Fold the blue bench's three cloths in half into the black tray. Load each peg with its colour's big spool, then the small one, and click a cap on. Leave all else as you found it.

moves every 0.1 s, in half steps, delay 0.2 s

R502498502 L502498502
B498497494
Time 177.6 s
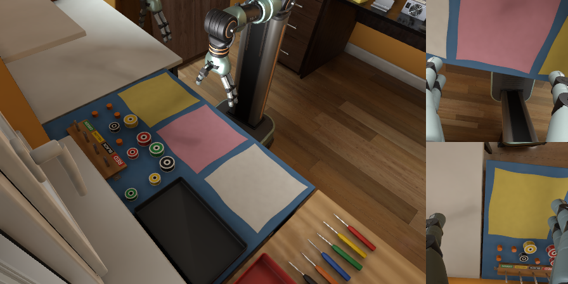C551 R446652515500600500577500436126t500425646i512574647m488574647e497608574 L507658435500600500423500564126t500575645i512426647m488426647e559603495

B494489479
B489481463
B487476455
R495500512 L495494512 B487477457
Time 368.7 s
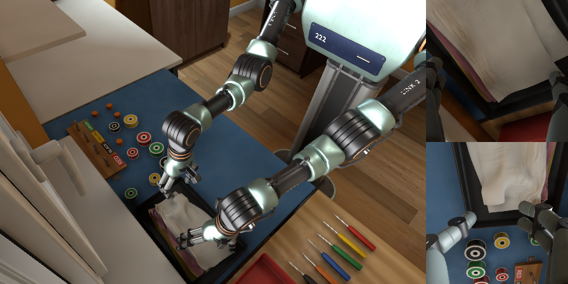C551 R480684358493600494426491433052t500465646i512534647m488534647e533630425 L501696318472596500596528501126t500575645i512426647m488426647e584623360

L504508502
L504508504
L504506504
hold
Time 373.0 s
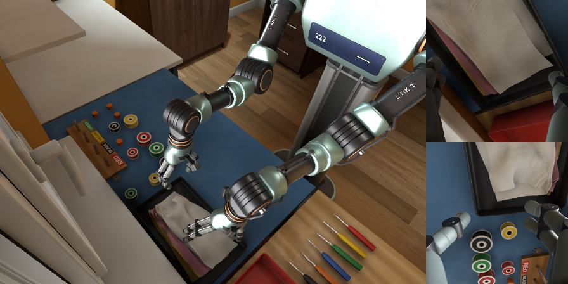C551 R478683368492599491425488435067t500457646i512542647m488542647e536637431 L507688322472596498596528508126t500575645i512426647m488426647e589634368

R499504574494512498500 L562468474500466502500
R499506576496512498500 L562474474500466502500
R500506572500512498500 L559478480498470500500
R500506568502510500500 L557482486498476502500
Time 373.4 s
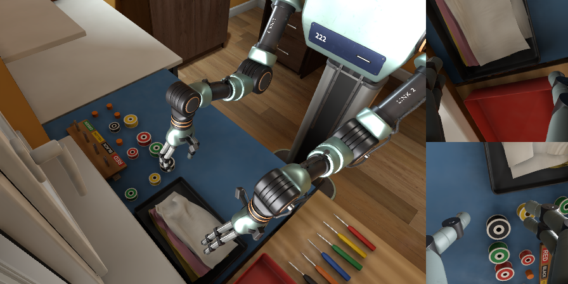C551 R478684383492599486420486442067t500457646i512542647m488542647e538647443 L519681316472596491591529531126t500575645i512426647m488426647e596641370

R500506564504508502500 L557486489498480502500
R500510562508508502500 L559488494498480504500
R500512562510510503500 L560488498498480504500
R500512562512510505500 L562488500498482504500
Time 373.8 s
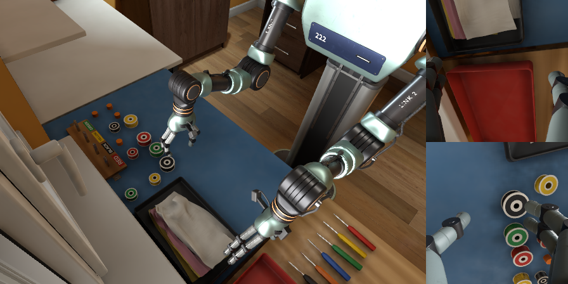C551 R478686398491599488416486448067t500457646i512542647m488542647e539653454 L532678313473595485583531546126t500575645i512426647m488426647e603647371

R498514564514508505500 L566490502496482506500
R498516564518508507500 L568492506496482506500
R500516562520508507500 L569494510496484506500
R500516558520508507500 L567494510496488506500
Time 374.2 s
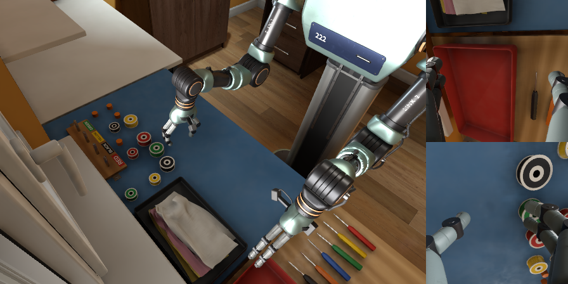C551 R477689411487599498413488452067t500457646i512542647m488542647e541656463 L545676313471593478574536556126t500575645i512426647m488426647e614653374

R499512544516506505500 L552498509496492504500
R500508530510504503500 L532498506498494502500
R499502514506502502500 L514498503
hold
